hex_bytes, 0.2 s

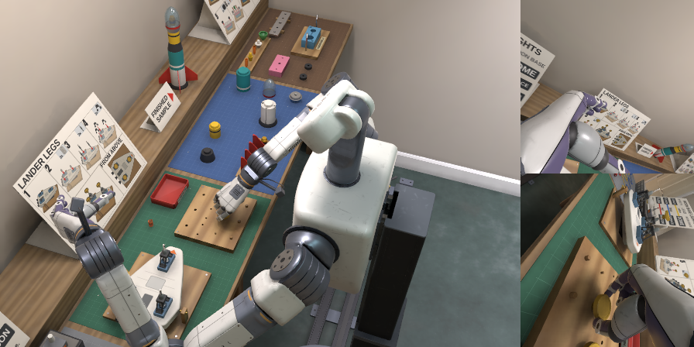R -95 1492 1255, -38 89 25, -54 0 -84, 22, tips 15 20 125, 15 71 125, 7 44 69, -10 41 61, -21 40 55. L -369 1006 882, 13 26 96, 96 -26 -6, 96, tips 15 12 123, 21 -106 124, 4 -106 125, -13 -107 122, -28 -104 102. Camera 2364, 1 72 69, 100 -1 0

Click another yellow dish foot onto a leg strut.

7C380178B800800800EB78008027F48008008008018017DE8018007DF7FA7FE7EC800800800800800800000800800800800800800800800800800800800800800800
